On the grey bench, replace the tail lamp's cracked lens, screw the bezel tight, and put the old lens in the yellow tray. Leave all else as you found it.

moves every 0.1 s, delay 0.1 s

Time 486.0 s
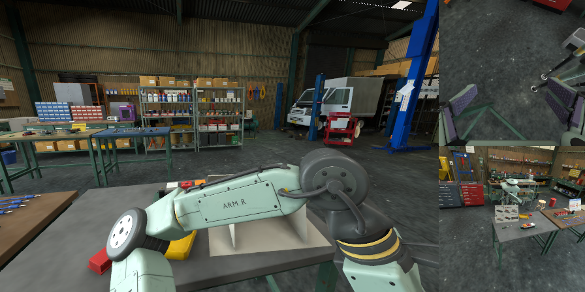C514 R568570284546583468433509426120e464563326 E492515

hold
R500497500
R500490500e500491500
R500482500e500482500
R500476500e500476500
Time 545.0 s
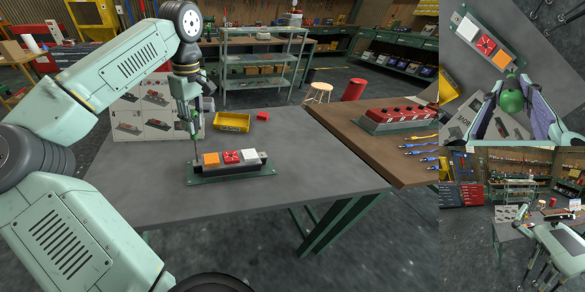C539 R484566362501600501429501430031e433541296 E493540

R499500500500558501500e500498498
R500502500500537500500
R500505499500511500500
R500504500500478500500e500492493
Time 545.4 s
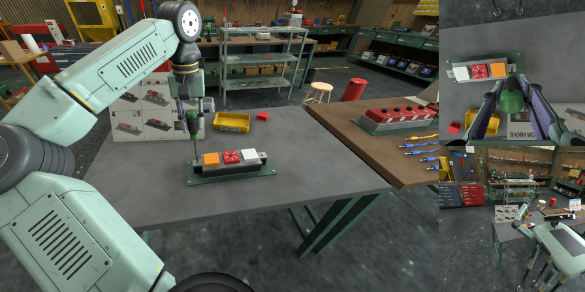C539 R484566362501600501400501498031e433541296 E493540

R500504501500452500500e502485489
R501503501500440500500e503484490
R501503501500438500500
R501503501500438500500e503489494
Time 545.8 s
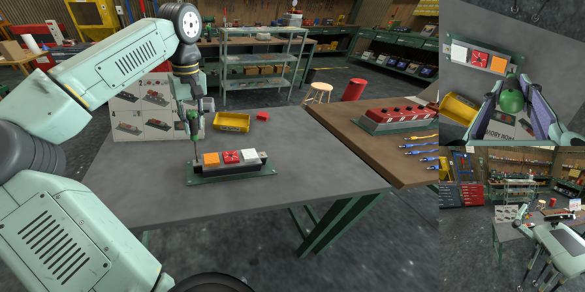C539 R484567362501600501415501447031e433536293 E493540

R500503501500436500500e503492496
R500503501500438500500e501498500
R500503501500438500500e500502502
R500503502500437500500e501499501
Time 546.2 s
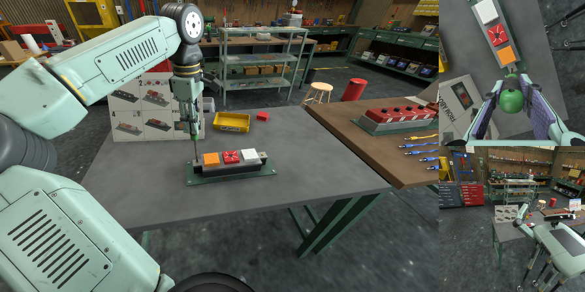C539 R484567362500600501486501401031e435532291 E493540

R500503502500437500500e501500501
R499503501500437500500e500502502
R499503501501437500500e499502500
R499503501500436500500e499502501
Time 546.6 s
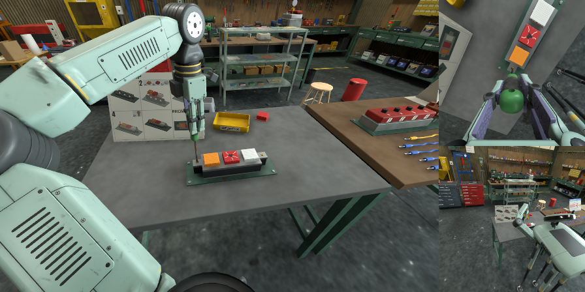C539 R484567363499600500568501426031e435532292 E493540

R499503501500438500500e500501501
R499503501500438500500e499501500
R499503500501438500500e498502499
R499503500501438500500e499499497
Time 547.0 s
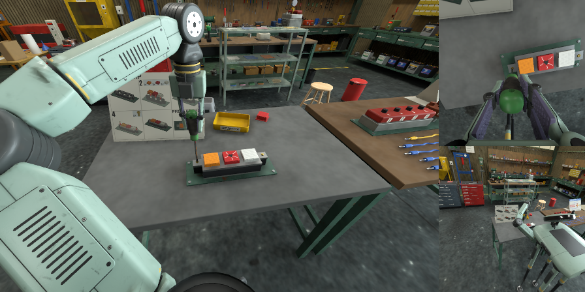C539 R484567363499600499600501507031e436532292 E493540

R498503500500436500500e499501498
R499503500500436500500e498502500
R499503500500436500500e498502499
R500503500500437500500e499500498
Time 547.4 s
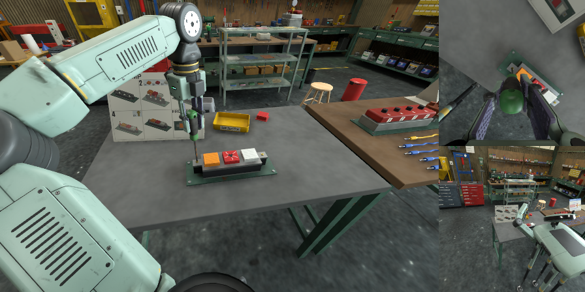C539 R483567363500600499557501582031e435532292 E493540

R499503500500441500500e497505500
R500503500500461500500
hold
hold
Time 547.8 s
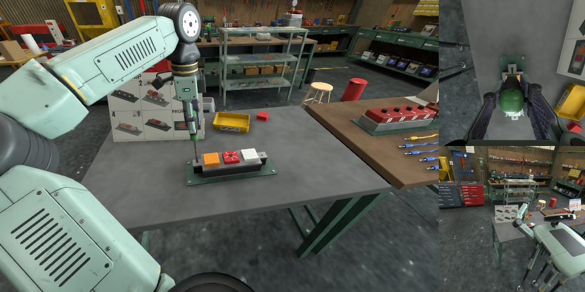C539 R483567362501600499486501599031e435533292 E493540

R500503500500499500500
hold
R500502500
R500500501
R500497501500504500500
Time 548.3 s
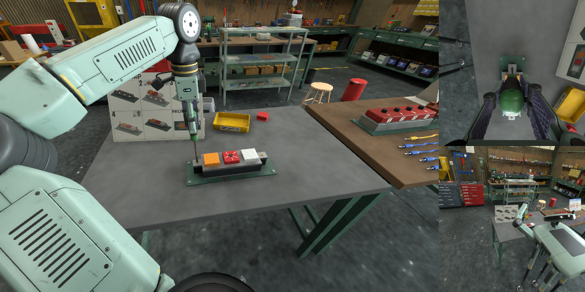C539 R483567362501600499483501599031e435533291 E493540

R500496501500524500500
R500497501500547501500e497518514
R500500501500559501500
R501501501500561500500
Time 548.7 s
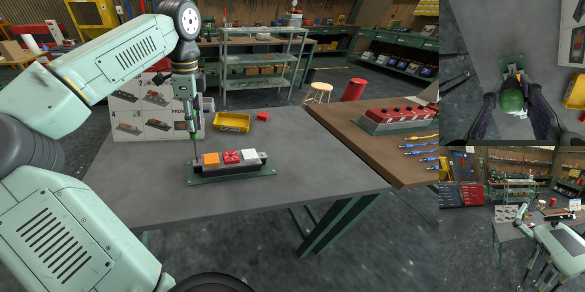C539 R483566363500600499517501599031e434536294 E493540

R501500500500562500500e500508506
R501500500500562500500e502498501
R501500500500560501500e501498500
R501500500500561500500e501497499
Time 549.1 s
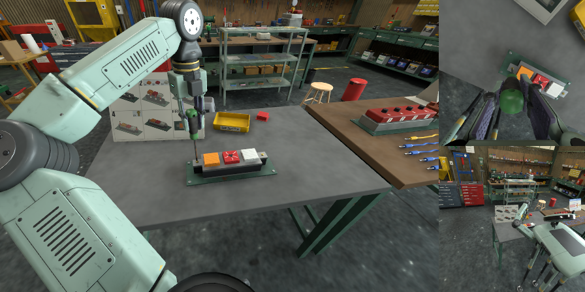C539 R484566363499600499587501549031e434540297 E493540

R501500500500563500500e500500500
R501500500500562500500e500499499
R501500500500561500500e499503501
R500500499500562500500e499501499
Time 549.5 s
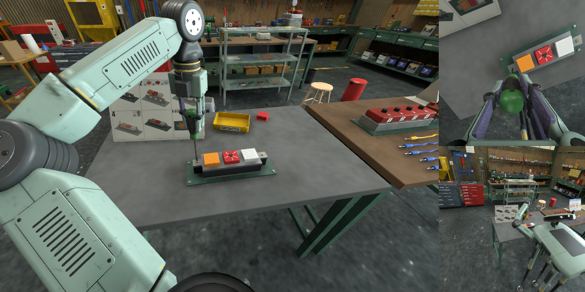C539 R484566363499600500593501464031e434540297 E493540

R500500499500562500500e499500499
R501500499500562500500e499500499
R501500499500562500500e499499498
R500500499499562500500e499502500
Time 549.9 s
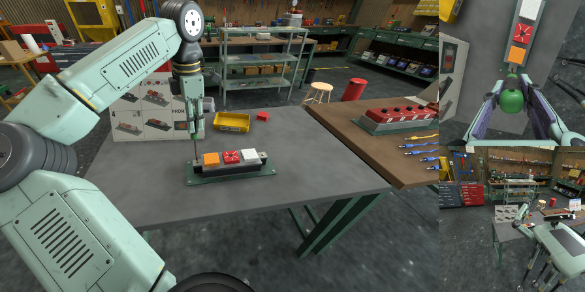C539 R484566362499600502531502405031e433541297 E493540

R499500499500562500500e499500499
R500500499500562500500e499501500
R499500499500562500500e499500499
R499500500500562500500e500499499
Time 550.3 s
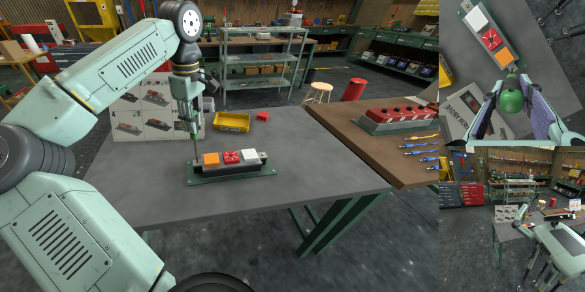C539 R484566362501600501446502416031e433541296 E493540

R499500500500562500500e500502501
R500500499500558500500e500498498
R500502500500537500500
R499504500500510500500e499497496
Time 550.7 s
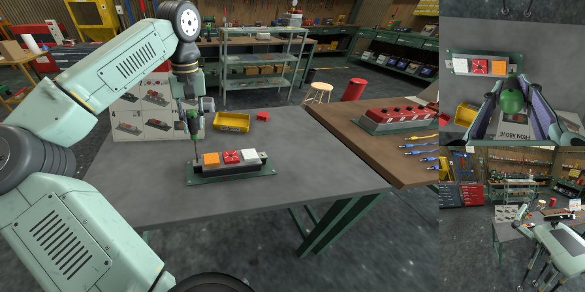C539 R484566362502600500401502488031e433541296 E493540

R500504500500477500500e500490492
R501504500500453500500e501488491
R501503501500440500500e503486491
R501503501500438500500
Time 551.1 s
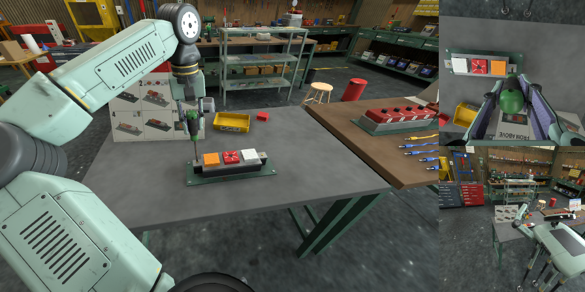C539 R484567362501600501405502468031e433538294 E493540

R501503501500436500500e503489494
R501503501500437500500e501499500
R500503502500438500500e501499500
R500503502500437500500e500501501
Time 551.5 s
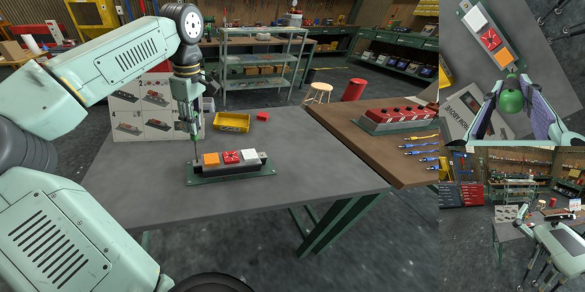C539 R484567362500600501465501406031e434533291 E493540

R500503501501438500500e500501502
R500503501501438500500e500500501
R499503502500437500500e500501501
R499503502500437500500e502498500
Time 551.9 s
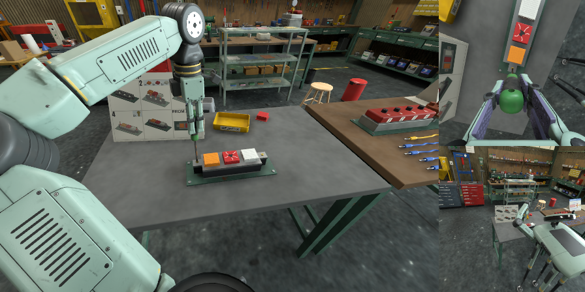C539 R484567362499600501551501414031e435533292 E493540

R499503501501438500500e500500500
R499503501501437500500e499503501
R498503501500437500500e500500500
R498503501500437500500e499501500
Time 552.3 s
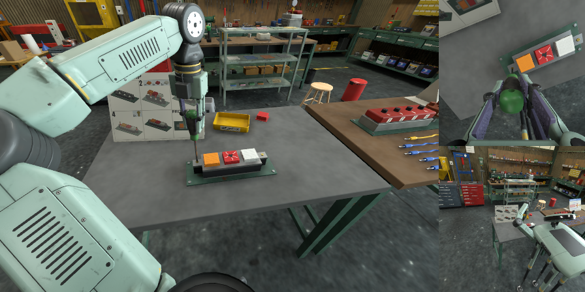C539 R484567363498600500599502485031e435532292 E493540

R499503500500437500500e499499498
R499503500500438500500e499501499
R499503499500438500500e498504500
R499503499500438500500e498501498
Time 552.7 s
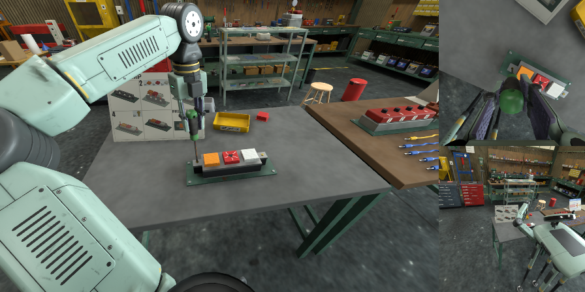C539 R484567363499600499574501567031e436532292 E493540

R500503499500437500500e498502499
R500503500500441500500e498503500
R500503500500462500500
R500503500500485500500
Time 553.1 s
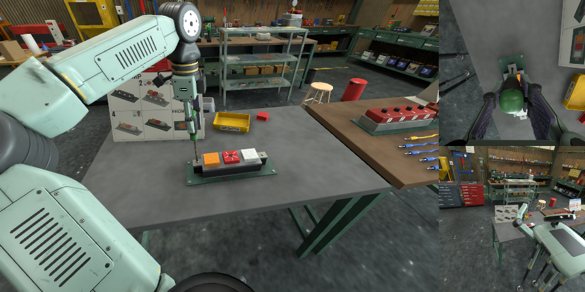C539 R483566362500600499496501600031e435532292 E493540

hold
hold
R500500501
R500497501500503500500
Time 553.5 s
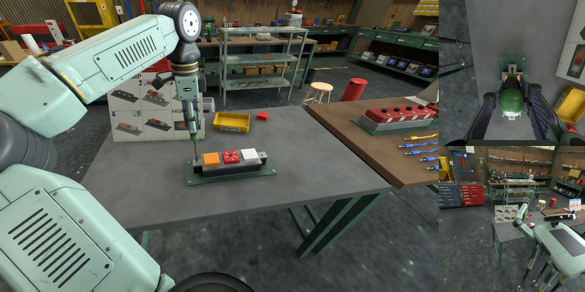C539 R483566362501600499483501599031e435532291 E493540

R500496501500524500500
R500497501500547500500
R500500501500560500500e496523517
R500501501500561501500
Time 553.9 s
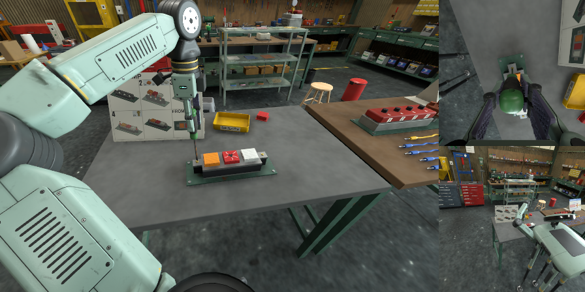C539 R483565363500600499517501599031e435535294 E493540

R501500500500561501500e500509508
R501500500500561500500e501502503
R501500500500561500500e501499501
R501500501500562500500e500498499
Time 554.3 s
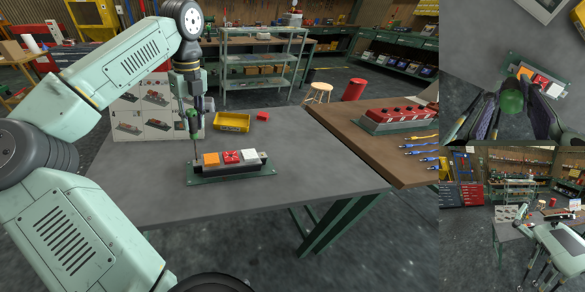C539 R484566363499600499592501540031e434540297 E493540

R501500500500562500500e500499500
R501500499500563500500e500498498
R501500499500561500500e499503500
R501500500500562500500e499500499
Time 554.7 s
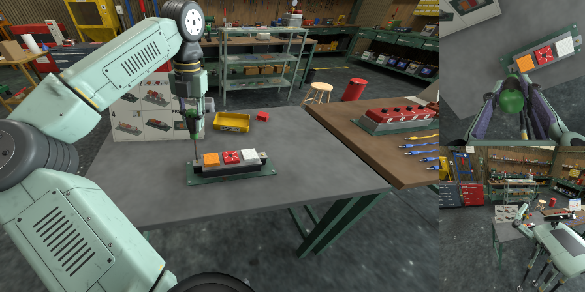C539 R484566363499600501593502464031e434540297 E493540

R501500500500562500500e499502501
R500500499500562500500e499500499
R500500499500561500500e499501499
R500500499500561500500e499501499
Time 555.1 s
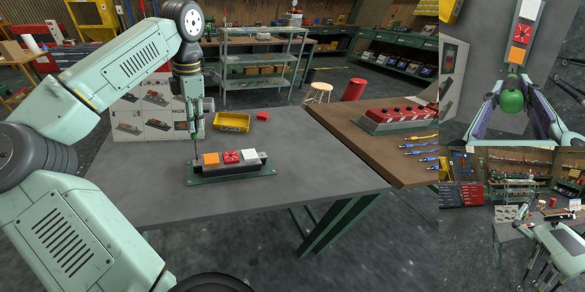C539 R484566363499600502530502405031e433541297 E493540

R500500499500562500500e499499498
R500500499500562500500e499502500
R499500499500562500500e499500499
R499500499500561500500e500501501
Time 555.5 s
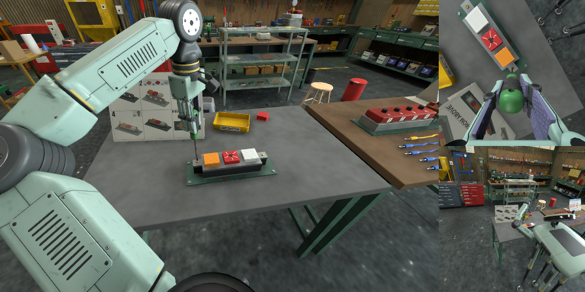C539 R484566362501600502445502417031e433541296 E493540

R499500499500561500500e500500500
R499501500500559500500e500501501
R499503500500536501500e500497498
R500504500500511500500e500494495
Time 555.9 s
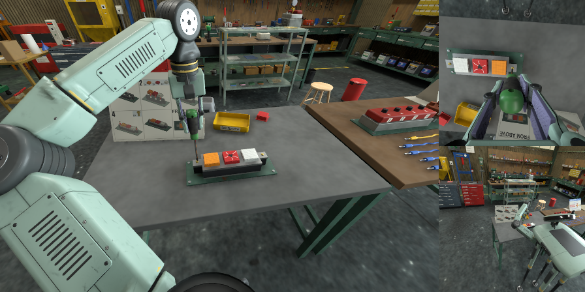C539 R484566362502600501401502487031e433541296 E493540

R501504500500479500500e501488491
R501503500500455500500e501489492
R501503501500444500500
R501503501500441500500
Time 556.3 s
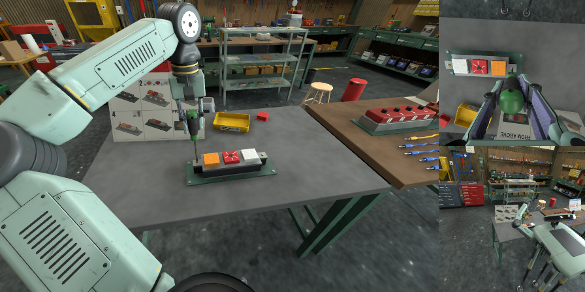C539 R484567362501600501405502470031e433538294 E493540

R501503501500441500500e503490493
R501503501500440500500e502495497
R500503502500441500500e500500500
R500503502500440500500e499504503
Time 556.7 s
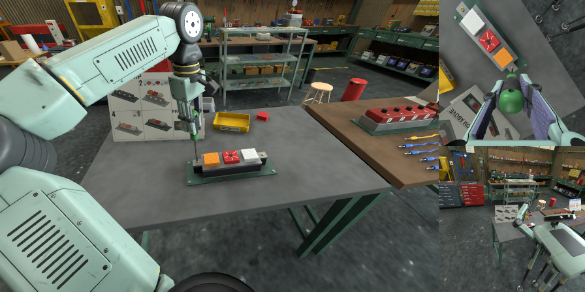C539 R484566362500600502458501409031e435532291 E493540

R500503501501441500500e499503502
R500503501501441500500e500501501
R500503501501440500500e501497498
R499503502501442500500e501498500
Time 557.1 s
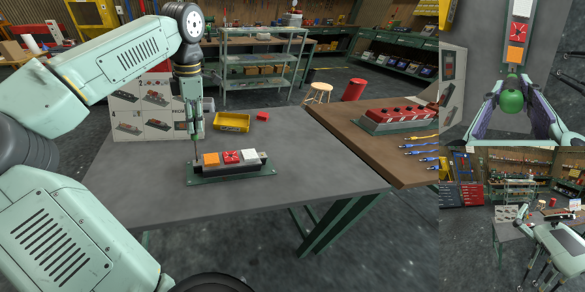C539 R484566362499600501541502409031e435533292 E493540

R499503502501440500500e500501501
R499503502501441500500e500500500
R499503501501441500500e499502501
R498503501500440500500e499501500
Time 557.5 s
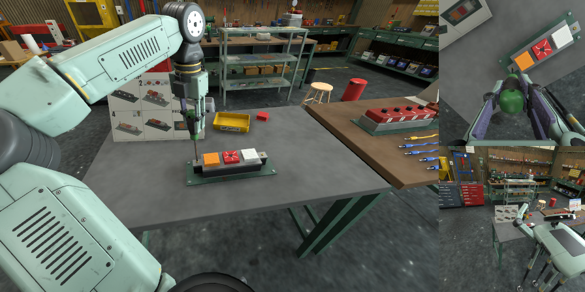C539 R484566363498600500598502478031e436532292 E493540

R498503501500440500500e499502500
R499503500500441500500e499503500
R499503500500441500500e499500499
R499503500500445500500e498504501
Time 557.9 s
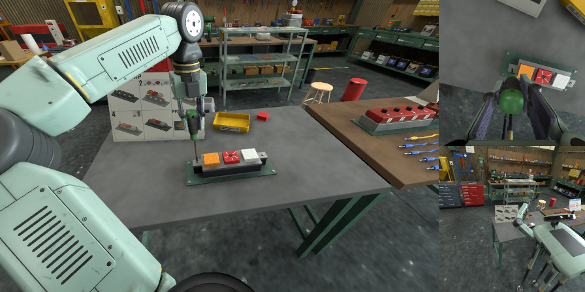C539 R484566363499600499587501549031e436532292 E493540

R499503500500464500500e497506502
R500503500500485501500
hold
hold
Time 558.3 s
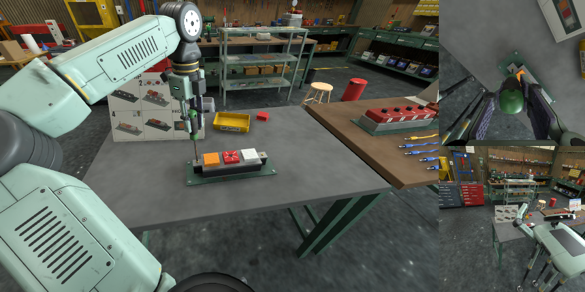C539 R483566363500600498551502586031e435533293 E493540

R499501500
R500498500
R502492501
R506485501500499500500
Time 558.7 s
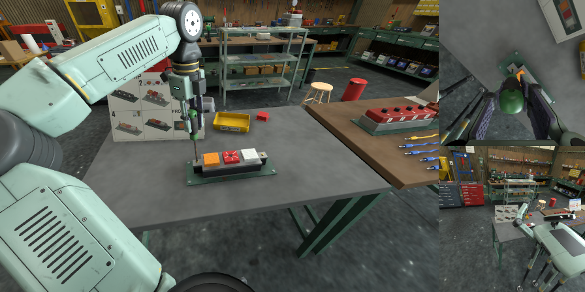C539 R483566363499600498550502587031e436533292 E493540

R517484503500498500500
R529487504500497500500
R541493507500496500500e520498524
R549497508500496500500e523505532
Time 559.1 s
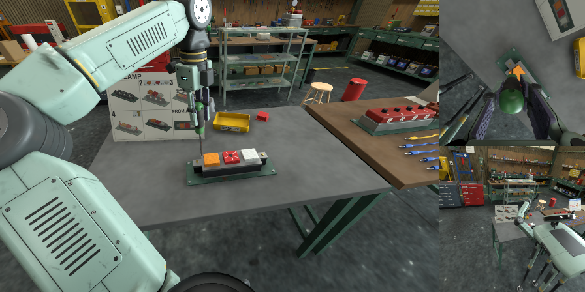C539 R490560364499600498548502588031e441529296 E493540

R554500509500496500500e528502531
R554500509501495500500e531496526
R555499508501495500500e533500528
R554500508501496499500e534506530
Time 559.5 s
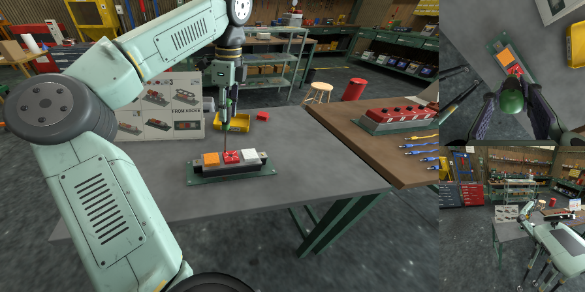C539 R512560367499600498542503591031e452529308 E493540

R554501509500496499500e538504527
R552501509500496500500e539499520
R545502506501496500500e534498515
R536506505501496499500
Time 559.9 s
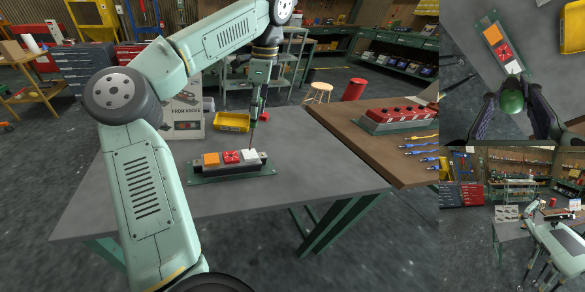C539 R534560371499600497536503593031e468530319 E493540

R521510504
R509511502
R502510500
R500506500500499500500
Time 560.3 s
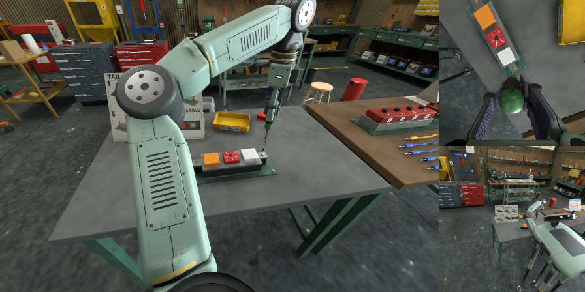C539 R545563372500600498533502594031e475531323 E493540

hold
R500500500500500500500
hold
hold
hold
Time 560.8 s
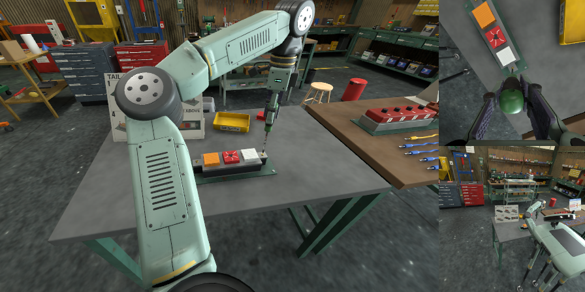C539 R545565372500600498532502595031e475531323 E493540

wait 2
R500502500
R500504501
R500505501
R500505500
R500504500
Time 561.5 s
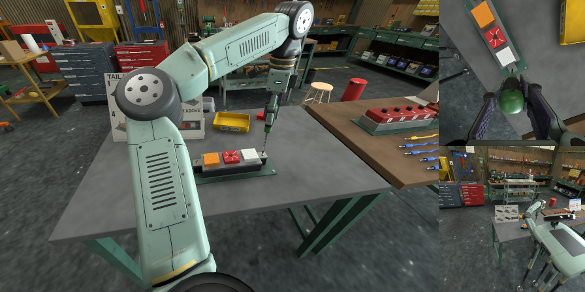C539 R545566373500600498533502595031e475532323 E493540

R500503500500499500500
R500504500500495500500
R500504500500491500500
R500504501500492500500
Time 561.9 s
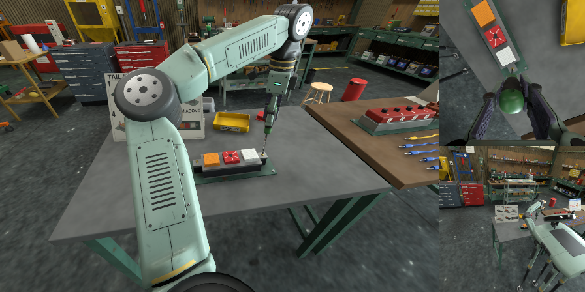C539 R545567372500600498530501595031e474532323 E493540

hold
hold
hold
R500500501
R500497501500504500500
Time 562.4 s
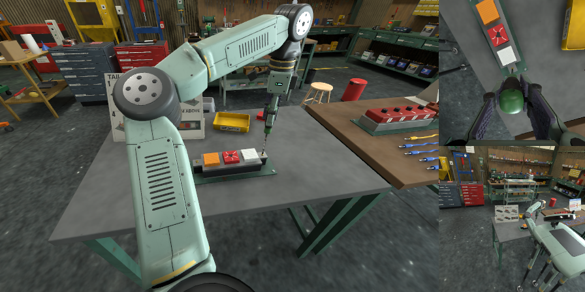C539 R545567373500600498523502597031e474531323 E493540

R500496501500523500500
R501497500500544500500
R501500500500555501500
R501501501500557501500
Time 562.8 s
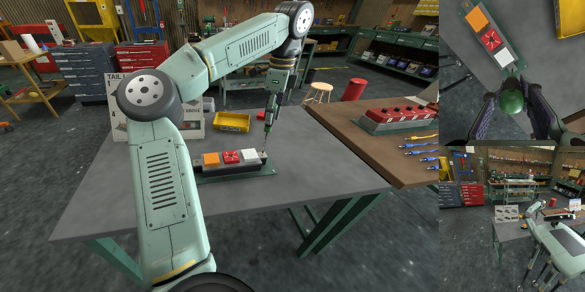C539 R545566373500600498552502585031e475533324 E493540

R501500500500557500500
R501500500500558500500
R501500500500558500500
R501500500500557500500
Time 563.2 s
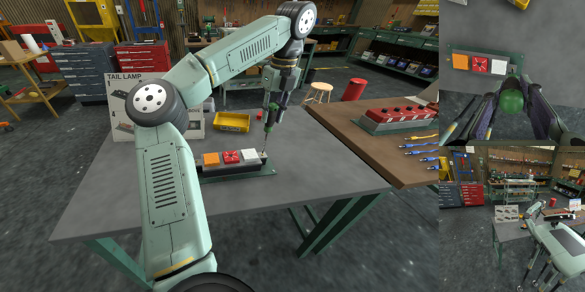C539 R545566373498600500598502519031e476538327 E493540

R501500500500557500500e499505502
R501500500500558500500
R500500499500557501500
R500500499500557500500e498499499
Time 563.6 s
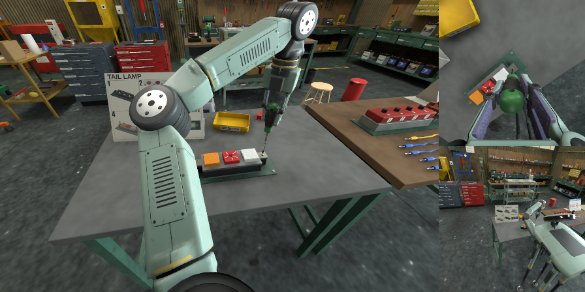C539 R545566373499600501580502440031e476541329 E493540

R500500499500558500500
R500499499500557500500e497500499
R501500499500557500500e498497498
R500501499500554501500
